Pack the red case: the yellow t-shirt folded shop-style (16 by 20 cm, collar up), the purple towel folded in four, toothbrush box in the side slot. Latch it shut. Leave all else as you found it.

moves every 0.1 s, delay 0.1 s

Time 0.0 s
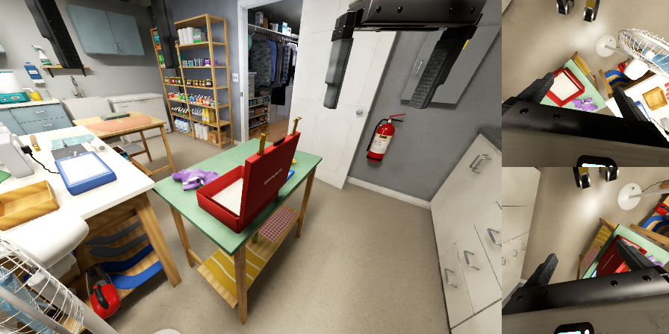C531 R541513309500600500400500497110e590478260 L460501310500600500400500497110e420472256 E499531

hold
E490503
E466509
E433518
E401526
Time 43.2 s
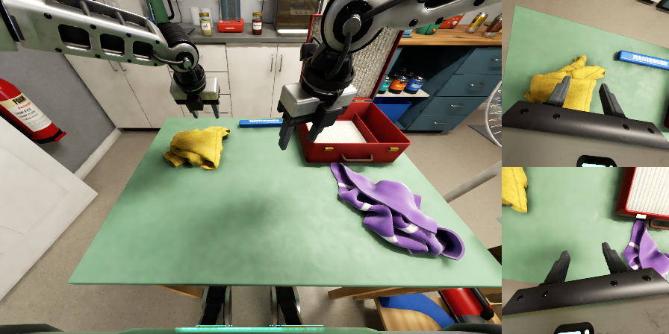C549 R525562321493598517594500535050e587482280 L465573368500591542600500500050e417501296 E500549

R483509505501492502500 L504505503
R478511507502489502500 L505507503498502500500
R475513507503487503500 L506508504498503500500
R472514508503486503500 L505508505498503500500
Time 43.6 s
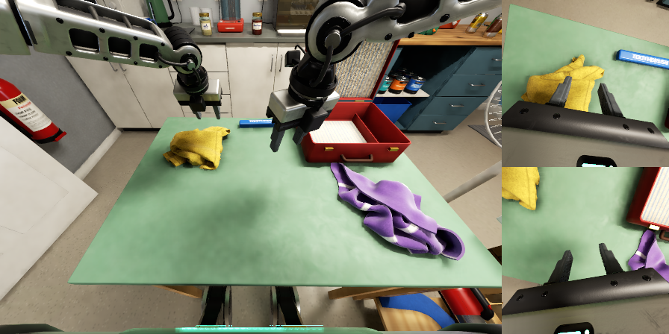C549 R518565323490598517589501546050e583484284 L467575369501591541600500498050e418503297 E500549

R471514508503485503500 L506508505498502500500
R470514508503485504500 L506509504498502500500
R471515508503486504500 L506508504499503500500
R471515508503486503500 L506508505499503500500
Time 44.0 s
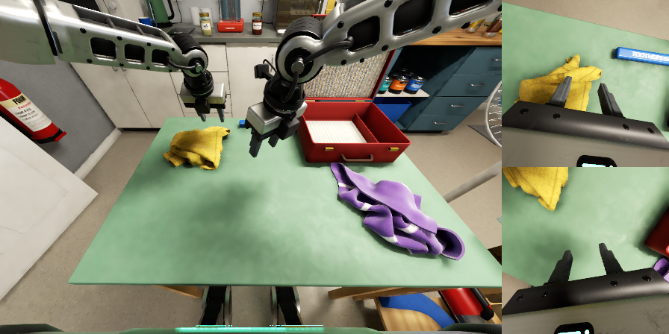C549 R504572327480596518575503566050e575491293 L470580371502593537600500494050e422507300 E500549

R471514508503485503500 L506508505498503500500
R472514507503485504500 L506508505498503500500
R472514507503485504500 L506508505498502500500
R472515508503485503500e483518512 L505509505498502500500
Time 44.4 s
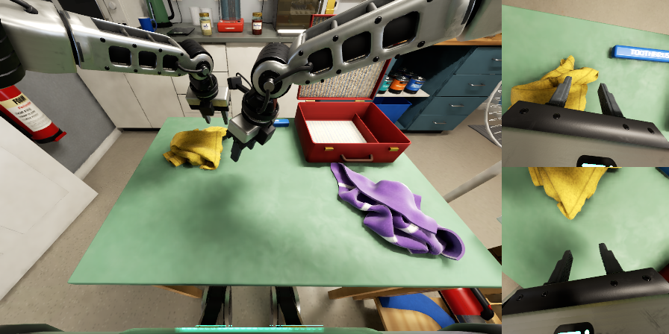C549 R492578330472595517560503580050e570497298 L472583373504594535599500489050e424510302 E500549

R471515508503486503500e482519511 L506509505498503500500
R471514507503486504500e483522510 L506508505498503500500
R474513506502487504500 L506507505499502500500
R477511505502488503500 L505506504499502500500
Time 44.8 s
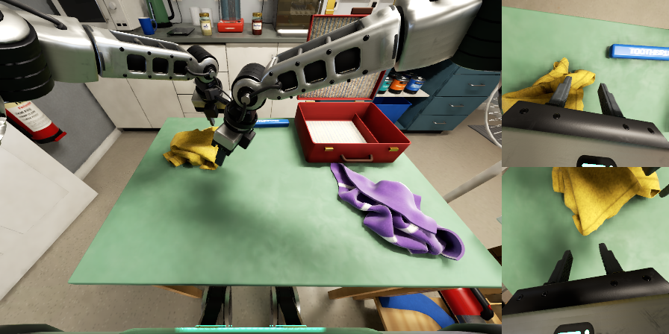C549 R478585333463592513538502593050e561508304 L475587375505595532599500485050e429515304 E500549

R482509505502491502500 L503505503
R487506503502494502500 L502504502499501501500
R494503501501497501500
hold
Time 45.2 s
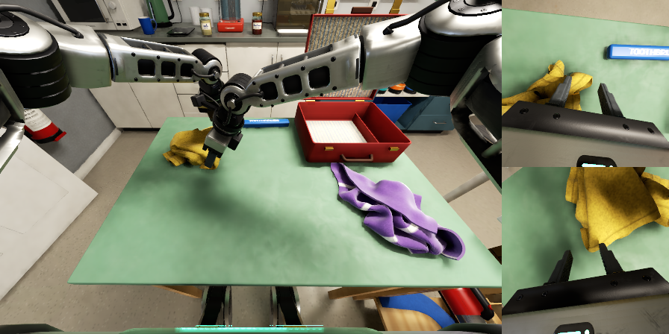C549 R471589335459591511526501597050e557514305 L476589377505595530599500483050e431517305 E500549

L500500500
R500500500500500500500
hold
L500500500500500500495
L499500497498499500500
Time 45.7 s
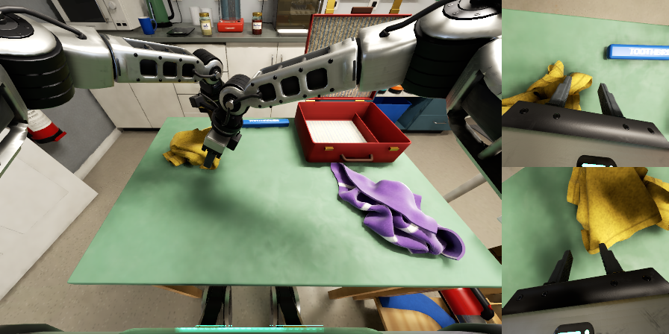C549 R471589335459591510526500597050e557514305 L476589377505595530599500483050e431517305 E500549

L497500494496498500500
L495500491494496500500
L494501489492495500500
L494501488491494501500
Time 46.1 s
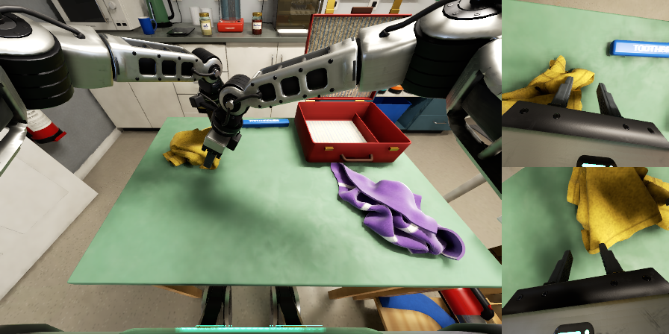C549 R471589335459591510526501597050e557514305 L475589374504597523599499488045e431517305 E500549

L495502488490493501500
L497502490490493501500
L498503493490494501500
L499507496
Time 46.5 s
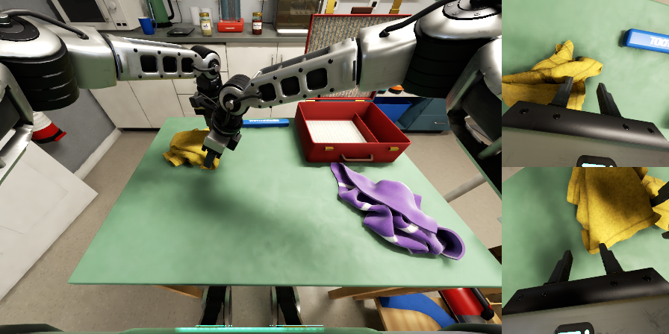C549 R471589335459591510526501597050e557514305 L473590369501600509600499498045e434519306 E500549

L499511499498499500500
L499514500
L500516500
L500514500
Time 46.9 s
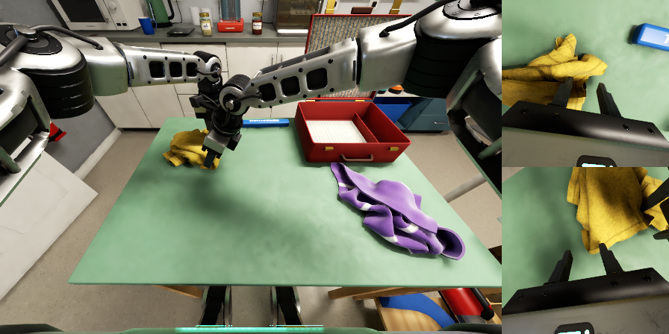C549 R471589335459591510526501597050e557514305 L472594368501600505600499500045e435522306 E500549

L500510500
L500506500
hold
hold
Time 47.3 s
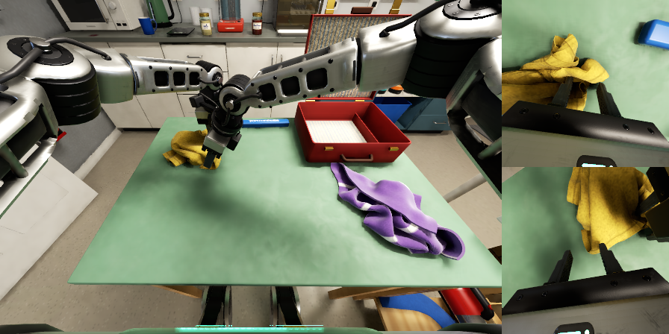C549 R471589335459591510526500597050e557514305 L472598368501600505600499500045e435524306 E500549

L500501500500500500492
hold
L500501500500500500492
hold
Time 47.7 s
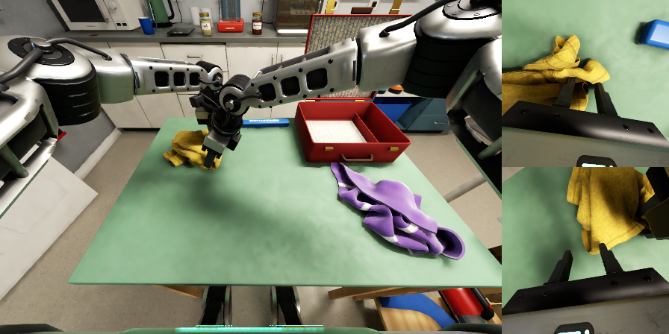C549 R471589335459591510526501597050e557514305 L472598368500600506600500500029e435524306 E500549

L501501500500500500492
hold
L500501500500500499492
hold
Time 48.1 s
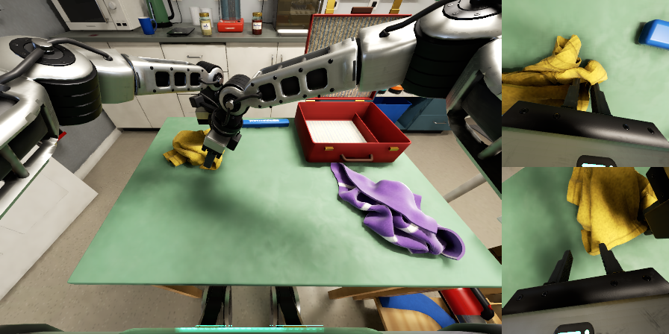C549 R471589335459591510526501597050e557514305 L472598368500600506600500500013e436524306 E500549

L500500500500500500494
hold
L500500500500500500497
L500501500
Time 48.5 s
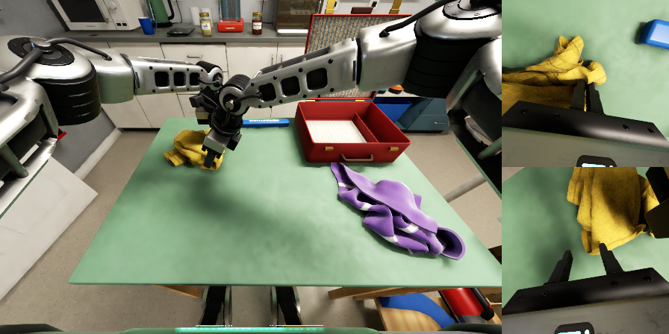C549 R471589335459591510526501597050e557514305 L472598368500600506600500500004e435524306 E500549

hold
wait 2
L501496500
L501491500501500500500
L501486499502500500500
